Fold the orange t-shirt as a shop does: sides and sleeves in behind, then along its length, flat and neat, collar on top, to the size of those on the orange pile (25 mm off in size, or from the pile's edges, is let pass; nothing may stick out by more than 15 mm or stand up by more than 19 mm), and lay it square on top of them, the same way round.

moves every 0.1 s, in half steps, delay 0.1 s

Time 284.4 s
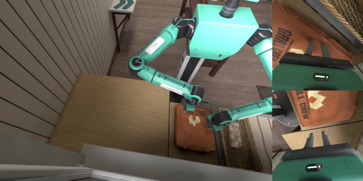C560 R581716338500600500485500401030e500654383 L632755320500600500529500404030e719673342

L502454492
L505448483
L508458469
R502498502 L508474459
L507496455e489490494
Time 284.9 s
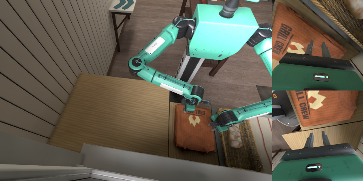C560 R581716339500600500485500401030e500654383 L633746315500600500529500404030e721668341

L507512456
L506528469
L504538482
L501540494
L502534498
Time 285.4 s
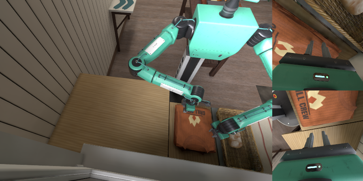C560 R581716338500600500485500401030e500654383 L634752306500600501529501404030e718670341

L502526502
L500516502
hold
L502504502
hold
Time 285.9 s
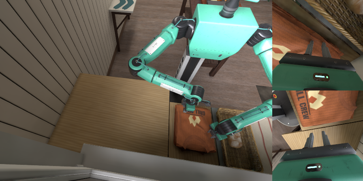C560 R581716339500600500485500401030e500654383 L634757306500600501529500404030e716673341

hold
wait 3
R502498500500500500505 L502490502
R502496498500500500511 L502478502498500500503
R505494497 L499468504
R504494499500500502508 L499460504500500500503
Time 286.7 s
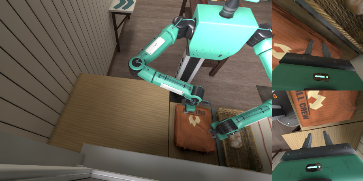C560 R582716338500600500485500401041e500655383 L634754306500600500529500404033e717672341

R504494499 L499452506e504474493
R505494497500500500509 L501450506500504500510
R505492495 L500446510500512500500
R505492495498500500509e505490493 L499446516500516500510
R507492497 L498442520500518500500
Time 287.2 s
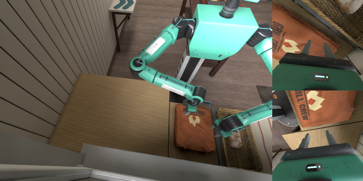C560 R583715336500600500485500401066e502654382 L634741307500600500524500403055e720665340

R509492498500500500510 L497442526500520500510
R507494495 L498442530500522500500
R505494495500500500509 L498444532502520500511
R505492495 L500446531502520500500e509472498
R507492495500500500508 L500450531500518500511e507470497
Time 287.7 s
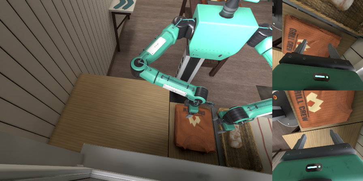C560 R584713335500600500485500401086e503652380 L634725315500600500503500400077e724657339

R507494495 L500454531500516500500
R505494497500500500506 L500460533500516500510
R505494497 L500464531500514500500
R504494499500500500504 L500466529500512500506
R502494498 L501472527500512500500
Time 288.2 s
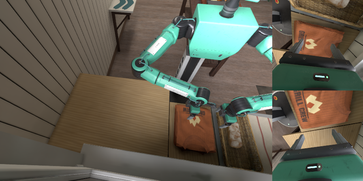C560 R586712333500600500485500401104e505652379 L634715322500600500490500400104e726652339

R502496498 L502478523500510500500
L502488513
hold
R500498502
hold
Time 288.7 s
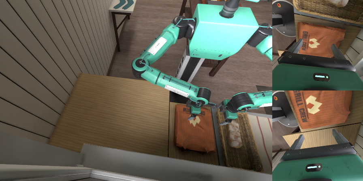C560 R586712333500600500485500401104e505651378 L634711325500600500485500401104e727650339

hold
hold
L503506505500500500495
L505514505500500500488
L505522505
L505524505500500500491
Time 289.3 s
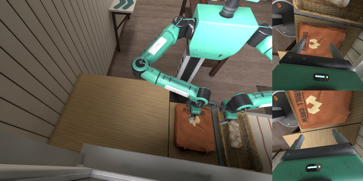C560 R586712333500600500485500401104e505651378 L635714326500600500485500401092e727651340

L507528505
L509530506500500500490
L509534506
L507536505500500500488
L507540505
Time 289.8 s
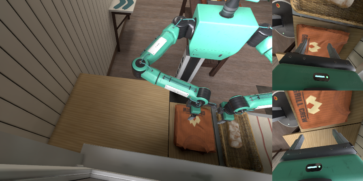C560 R586712333500600500485500401104e505651378 L636722327500600500485500401063e728655341

L507542505500500500488e500512502
L509542508e498512502
L507542505498500500491e499520504
L507544505
L505544505500500500493
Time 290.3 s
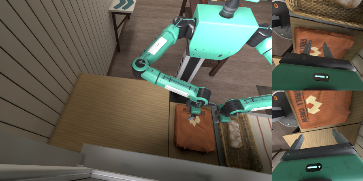C560 R586711333500600500485500401104e505651378 L638736328500600500485500401040e729661342

L505542505
L503540505500500500495
L503540505
L503538505
L502536502
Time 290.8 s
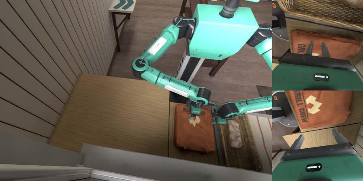C560 R586712333500600500485500401104e505651378 L639747328501600500485500401028e728667343

L500534502
L500530502
L502526502
L502522502
L500518502
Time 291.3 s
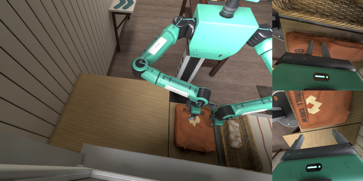C560 R586712333500600500485500401104e505651378 L639756328500600500485500401028e727671344

L500510502
L502500502
L502484502
L501466506e505480495
L504452513e507472493
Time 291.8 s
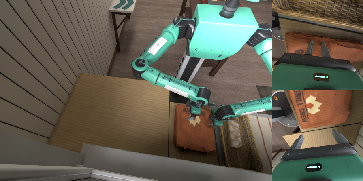C560 R586712333500600501485501401104e505651378 L639753329500600500485500401028e727670344

L504450523
L504460542
L505474554
L506494560
L506510560
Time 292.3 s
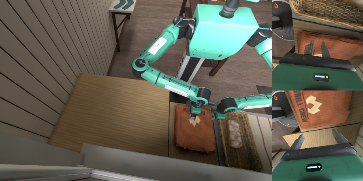C560 R586712333500600500485500401104e505651378 L640745338500600500485500401028e731667344

L505526546
L504538529
L503540515
L501534506
L500526502
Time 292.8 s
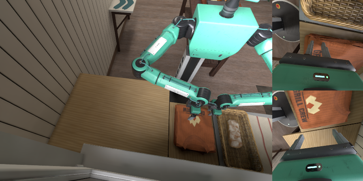C560 R586712333500600500485500401104e505651378 L642753346500600500485500401028e732672347

L500520502
L502512502
hold
hold
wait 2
R501496504 L500490502
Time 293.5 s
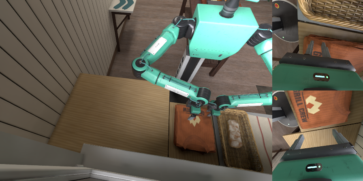C560 R586712333500600500485500401104e505651378 L641757346500600500485500401028e731674347

R501494506 L500476502500500500503e499484494
R500492508 L500466502e502478492
R502492511 L500458500500500500506
R502492513 L500450500
R502492513498500500503 L500446500500500500513
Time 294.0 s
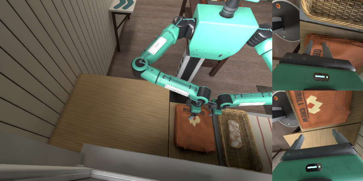C560 R586711334500600500485500401104e505651378 L641750346500600500485500401037e732670346

R502490513 L498442498
R502490513 L495440493500500500513
R504490513 L492436488
R504490513 L490436488500500500514
R502490513 L491434486e492464488
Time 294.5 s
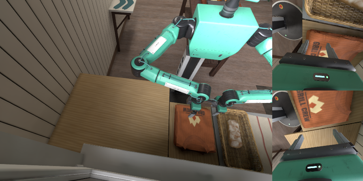C560 R587708337500600500485500401107e504650379 L640735344500600500485500401063e733663344

R501490515 L491436486500500500511e492462488
R501490515 L491436486
R501490515 L491440486500500500509
R502490513 L491444484
R502490511500500500503 L491450486500500500508
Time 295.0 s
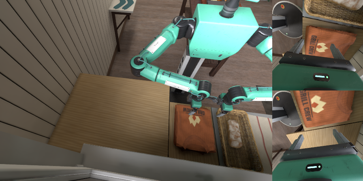C560 R587706340500600500485500401107e503649380 L638718340500600500485500401097e731654342

R502492511 L493452486
R502494511 L495458487500500500505
R500494508 L494464489
R500494508 L495472493
L497484495
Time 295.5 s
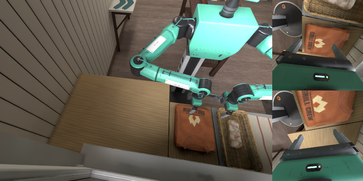C560 R587704342500600500485500401110e503649380 L636706336500600500485500401110e729648340

hold
R502498502 L502498502
hold
hold
hold
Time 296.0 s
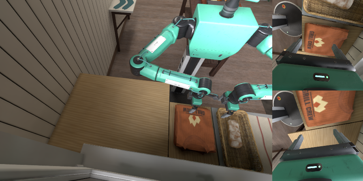C560 R587704343500600500485500401110e502648380 L635704335500600500485500401110e729647340

hold
hold
hold
hold
hold
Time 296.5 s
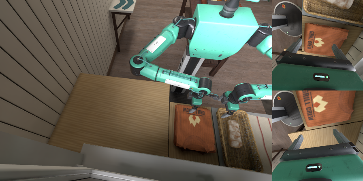C560 R588704343500600500485500401110e502648380 L635704335500600500485500401110e729647340

done
